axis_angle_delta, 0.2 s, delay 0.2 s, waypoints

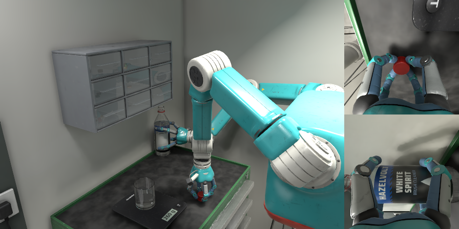R 702 -126 99, 95 31 0, -22 67 -71, 119, tips 0 -60 124, 55 0 123, 0 72 123, -68 0 123. L 363 99 16, -1 0 -100, 70 71 0, 28, tips 0 20 122, 21 0 122, 0 -21 122, -20 0 122. Camera -39 855 639, 54 -77 -34, -83 -56 -2

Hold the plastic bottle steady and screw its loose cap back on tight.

right position: 0.0 0.0 0.1; rotation: -0.24 0.59 0.77 0.1; gripper: 12.2; thumb: 0.0 -0.4 0.0; index: -0.6 0.0 0.0; middle: 0.0 0.0 0.0; ring: 0.0 0.0 0.0
left position: 0.0 0.0 0.0; rotation: -0.02 -0.16 -0.99 0.5; gripper: 1.3; thumb: 0.0 -2.0 -1.2; index: -2.9 0.0 -1.8; middle: 0.0 3.0 -1.9; ring: 2.9 0.0 -1.8
